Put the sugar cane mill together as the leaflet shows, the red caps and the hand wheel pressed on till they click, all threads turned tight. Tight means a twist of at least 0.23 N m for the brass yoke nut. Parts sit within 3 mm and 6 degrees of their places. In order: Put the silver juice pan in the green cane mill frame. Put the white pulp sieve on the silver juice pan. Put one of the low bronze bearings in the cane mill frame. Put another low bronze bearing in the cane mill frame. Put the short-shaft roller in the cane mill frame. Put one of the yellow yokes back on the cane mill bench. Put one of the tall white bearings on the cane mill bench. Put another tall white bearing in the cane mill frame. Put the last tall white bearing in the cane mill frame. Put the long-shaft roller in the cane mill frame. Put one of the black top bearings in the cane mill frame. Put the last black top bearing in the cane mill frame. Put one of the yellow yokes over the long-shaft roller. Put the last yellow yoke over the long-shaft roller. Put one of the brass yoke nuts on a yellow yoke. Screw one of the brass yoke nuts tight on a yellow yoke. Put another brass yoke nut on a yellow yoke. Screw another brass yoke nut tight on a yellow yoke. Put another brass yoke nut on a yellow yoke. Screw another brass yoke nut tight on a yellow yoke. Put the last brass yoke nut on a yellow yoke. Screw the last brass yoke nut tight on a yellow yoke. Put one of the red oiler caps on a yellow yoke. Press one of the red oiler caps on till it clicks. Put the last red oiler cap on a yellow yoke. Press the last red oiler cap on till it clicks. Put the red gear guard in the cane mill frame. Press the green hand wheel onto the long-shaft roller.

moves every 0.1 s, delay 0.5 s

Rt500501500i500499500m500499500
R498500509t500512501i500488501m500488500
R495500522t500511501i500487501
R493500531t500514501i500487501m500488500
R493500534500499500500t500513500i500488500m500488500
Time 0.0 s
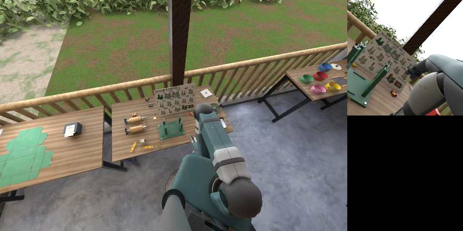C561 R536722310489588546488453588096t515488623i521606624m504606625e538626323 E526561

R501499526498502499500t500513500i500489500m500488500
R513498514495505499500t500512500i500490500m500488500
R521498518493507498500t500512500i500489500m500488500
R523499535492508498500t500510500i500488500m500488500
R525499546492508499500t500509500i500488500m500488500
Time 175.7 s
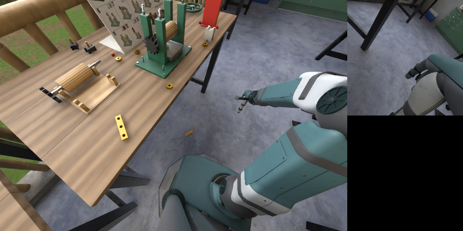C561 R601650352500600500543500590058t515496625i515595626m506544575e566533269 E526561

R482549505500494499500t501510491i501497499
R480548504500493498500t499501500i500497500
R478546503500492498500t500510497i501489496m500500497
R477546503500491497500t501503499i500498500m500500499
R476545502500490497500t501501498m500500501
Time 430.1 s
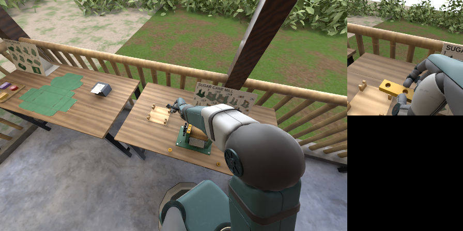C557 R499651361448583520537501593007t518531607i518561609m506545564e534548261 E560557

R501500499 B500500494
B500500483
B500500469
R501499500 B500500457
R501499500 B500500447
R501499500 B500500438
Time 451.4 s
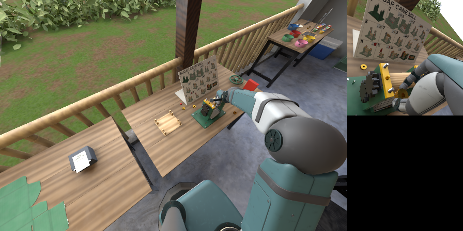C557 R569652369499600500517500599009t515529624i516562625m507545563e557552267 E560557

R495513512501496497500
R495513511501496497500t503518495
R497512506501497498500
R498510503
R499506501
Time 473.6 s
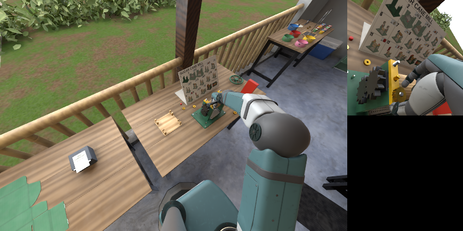C557 R569664376511599500500500600022t515521624i515573625m506544575e557561276 E560557

Rt500499500i500495500
Ri500495500
Ri500495500
Rt501511498i501490497m500500499
Rt502524493i503478492m500500497
Rt502527491i504476489
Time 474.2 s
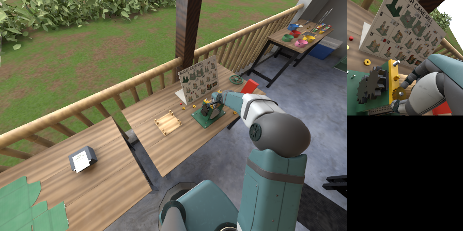C557 R569664376511599500500500600015t515526625i515567626m506544575e557561276 E560557

Rt502527491i504475490m500500497
Rm500500497
R499500499500501501500t503528490i504473488m500500497
R499500499500504503500t509531487i495471485m500500497
R500499499500508506500t514534485i496468482m500500497
R503499499500510507500t516539482i504464479m500500497
R504499499500509507500t517543478i506461476m500500497
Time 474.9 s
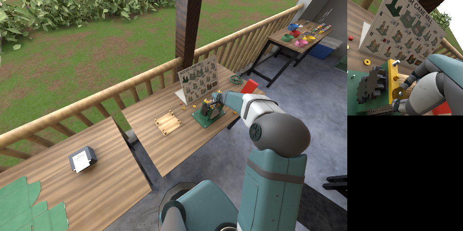C557 R569664376511599500500500600010t515527624i515562625m506544572e557561275 E560557

R503499499500506504500t518543478m500500497
Ri507462477m500500497
Rt519543477m500501498
hold
hold
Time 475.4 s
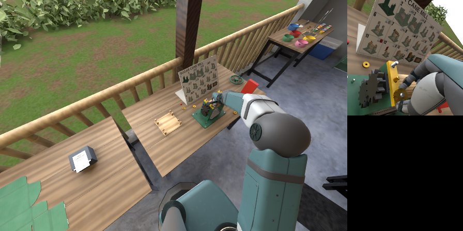C557 R569664376503600500510500599008t507529623i517560625m506544567e557561275 E560557

hold
Rt519543477m500500499
hold
Rt520544476
R501499499
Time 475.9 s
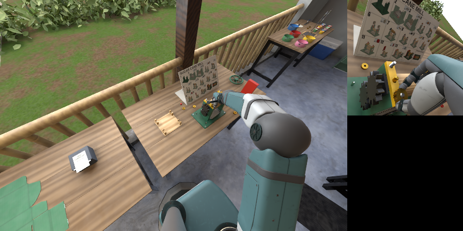C557 R569664376500600500515500599008t508529623i517561625m506545563e558561275 E560557

Rt514544477i509462478
Rt505542478
hold
R499500500 B500500500
Rt500541479i509461477
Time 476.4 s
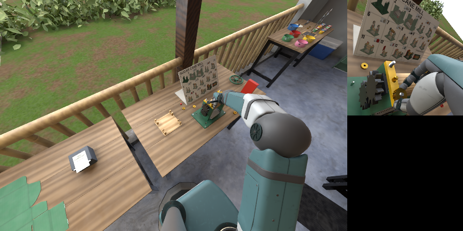C557 R569664376500600500515500599010t514528624i516561625m506545562e558561275 E560557

hold
hold
Rt499541479
R500500500
hold
Rt498541479
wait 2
Rt497541479i509460476
hold
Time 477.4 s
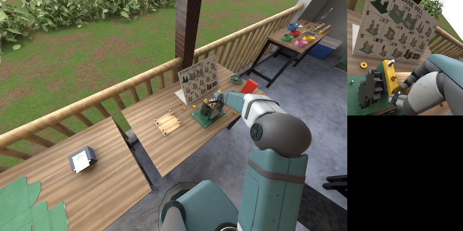C557 R569664376500600500515500599008t525530624i515561625m506545562e558562276 E560557

hold
Rt497522492i504478491
Rt501500500i500499500
Rt501498500i500502500
Rt501497500i500504500
Rt498491500i500510500m500500502
Rt493491500i500511500m500499507
Rt492494500i500507500m500500507
Rt494499500i500502500m500500506
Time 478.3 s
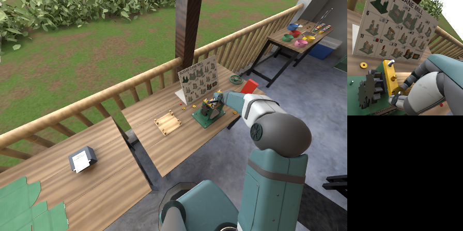C557 R570664376500600500515500599010t524528624i515562625m506545562e558561276 E560557

Rt497502500i500499500m500500506
Rt498502500
hold
hold
R500499500500498498500m500500501
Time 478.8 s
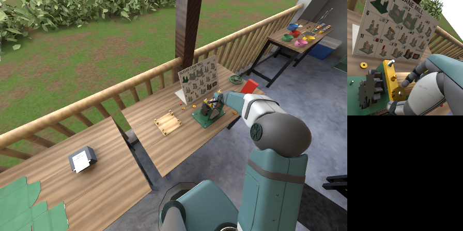C557 R570664376500600500515500599025t519519624i515574625m506544568e558562276 E560557

R498499499500494496500
R497499499500491494500
R498500500499490493500
R499500500499492494500
R499500500500496497500
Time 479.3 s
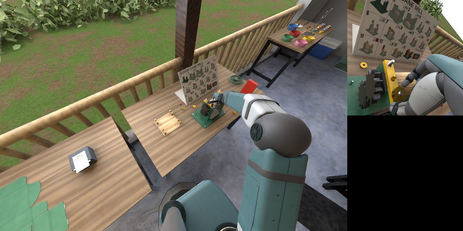C557 R570664376500600500515500599022t515521624i515573625m506544573e558562276 E560557

hold
hold
hold
Rt500504500i500495500
hold
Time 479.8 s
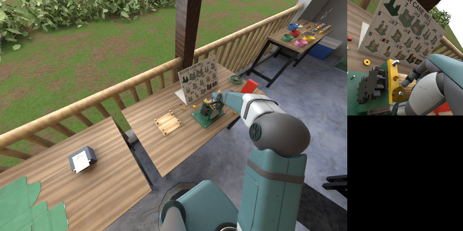C557 R569664376510600500501500600022t515521624i515573625m506544574e557561275 E560557

Rt500504500i500495500
Rt500504500i500495500
Ri500495500
Rt500504500i500495500
Rt500499500i500494500
Rt500508498i501491497
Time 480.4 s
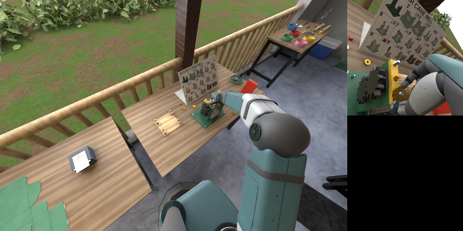C557 R569664376511599500500500600017t515524624i515569626m506544574e557561275 E560557

Rt502525492i504476490m500500497
Rt504540482i507463480
Rt506543479i508461477m500500497
Ri508460477m500500497
R501499500500502502500t507542479m500500497
R502499500500506505500m500500497
R502499500500509507500m500500497
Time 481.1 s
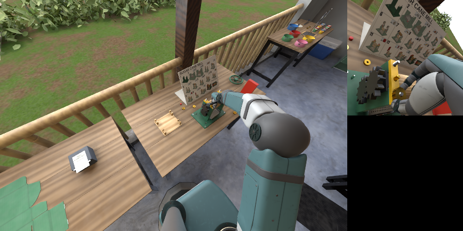C557 R569664376511599500500500600012t515527624i515563625m506544574e557561275 E560557

R502499499501510507500
R502499499501508506500t509542478m500500497
hold
R502499500m500500497
hold
hold
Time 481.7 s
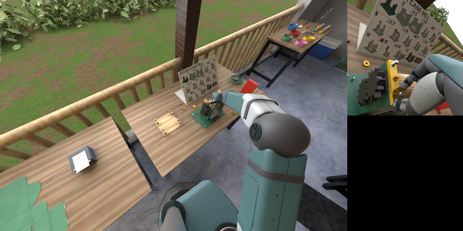C557 R569664376505600499508500600009t513529624i516562625m506544568e557561276 E560557

R503499499500505503500t512542479m500501499
R503499499501509506500
R503499499502510507500
R503499499502509506500
R503500499501506504500
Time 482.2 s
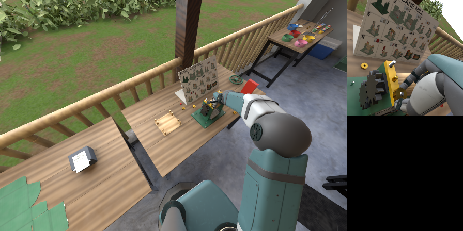C557 R569664376500600500515500599009t511529624i516562625m506544564e558561275 E560557

Rt513542478i508460477
hold
hold
R502499499501504503500
R502499499502507505500
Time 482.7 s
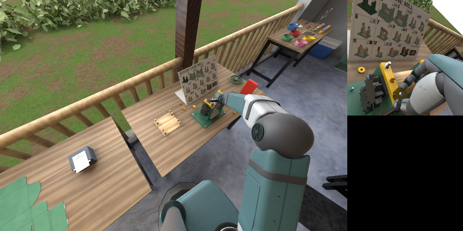C557 R569664376491600503528500596009t512529624i516562625m506545563e558561275 E560557

R503500499502508506500
R503500499502508506500
hold
R502499499501502501500
hold
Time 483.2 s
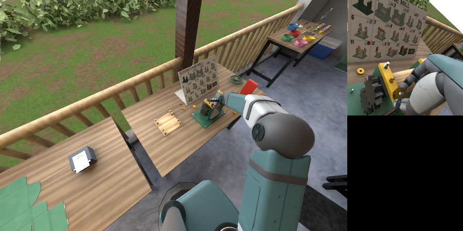C557 R569664376488599504532500595010t513529624i516562625m506545563e558561275 E560557

R501500500500501501500
R500499500
R499499501500500500500
R499500500
hold
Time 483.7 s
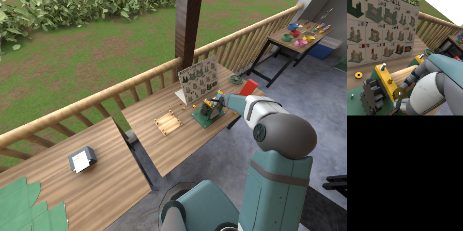C557 R569664376482598508540500591009t513529624i516563625m506545563e559560274 E560557

R499500501
hold
Rt509536483i507466482
Rt504516495i503484495
Rt500499500i500501500
Rt500497500i500503500
Rt500496500i499504500
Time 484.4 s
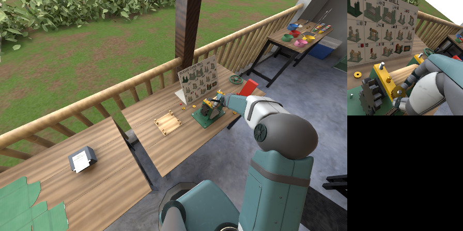C557 R570664376482598508541500591009t515530624i515562625m506545563e559560275 E560557

R500500500t501492500i500509500m500498503
Rt501492500i500510500m500499503
Rt500495500i500505500m500498508
Rt500499500m500499507
Rt500501500m500500506
Rm500501504
hold
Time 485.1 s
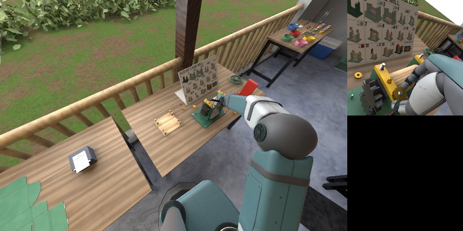C557 R570664376482598508541500591017t515524624i515568625m506545564e559560274 E560557

hold
R499500500499495497500
R498499501497490493500
R497499501497487491500
R497499502497486490500
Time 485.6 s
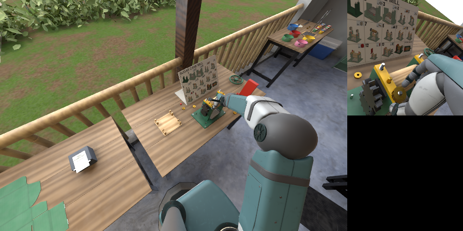C557 R570664376482598508541500591023t515520624i515573625m507543573e559560274 E560557

R497500501498485490500
R498500501498486490500
R498500500499486490500
R498500500499487491500
R498500499499491494500
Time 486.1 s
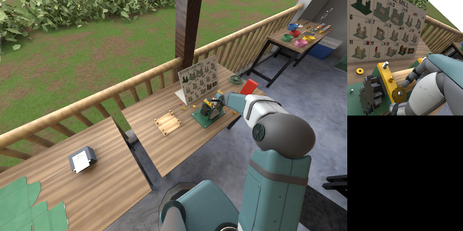C557 R569664376490599503530500596023t515520624i515573625m507543574e558561275 E560557

R499500500500496497500
hold
hold
Rt500503500i500497500
Rt500504500i500495500
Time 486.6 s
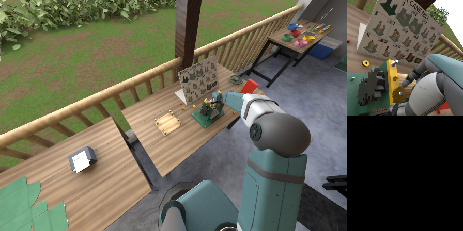C557 R569664376508600500503500600023t515520624i515573625m507543574e557561276 E560557

hold
Rt500503500i500495500
Rt500503501i500495500
Ri500495500
Rt499503500i500495500
Rt499505500i500495500
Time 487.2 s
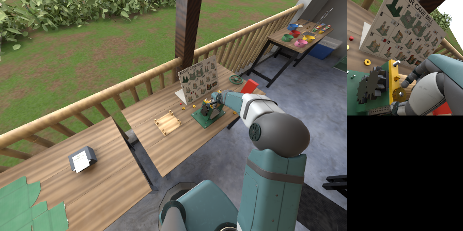C557 R569664376511599500500500600019t515523624i515570625m507543574e557561276 E560557

Rt500506499i501495499
Rt502522493i504479492m500500498
Rt504537484i507465482m500500497
Rt505544477i508460475m500500497
Rt505543478i508460476m500500497
R500499500t505543477i508459475m500500497
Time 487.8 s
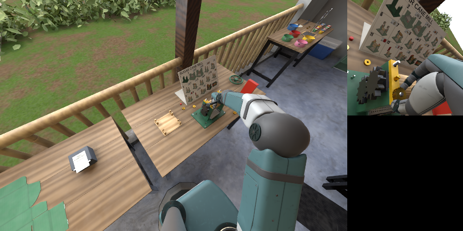C557 R569664376511599500500500600012t515526625i515563626m507544574e557561276 E560557

Rm500500497
R500499500500504503500i509459475m500500497
R501499500500508506500
R501499500500509507500t506543478m500500497
R502499500501509506500
R502499500501507505500m500500497
R501499499500503502500
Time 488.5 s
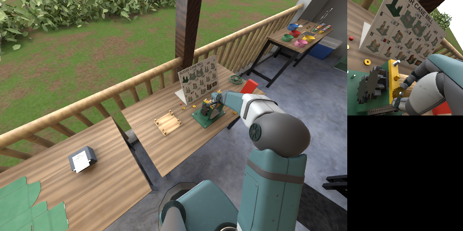C557 R569664376510599500501500600009t516529624i516562625m507544568e557561275 E560557

R502499499
Rm500501498
hold
R503499499500504502500
R503499499501508505500
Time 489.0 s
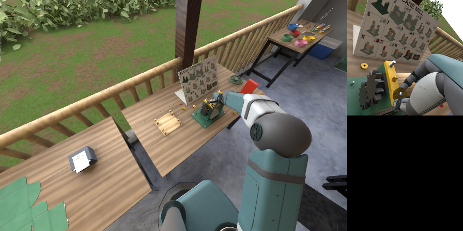C557 R569664376500600500515500599009t513529624i516562625m507544565e558561275 E560557

R504499499502510507500
R505499498502510507500t511543478i509459476
R505499498501507505500
hold
hold
R504499498501504503500
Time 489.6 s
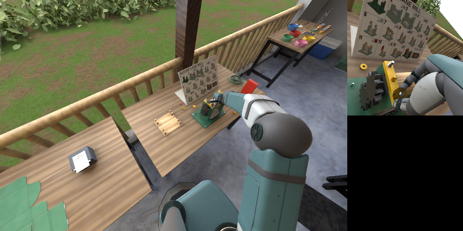C557 R569664376498600500518500598009t512529624i516562625m507545562e558561275 E560557

R504500498502507505500t513543478
R505500498502508506500
R505499498502508505500t515543477
R504499498501505504500
hold
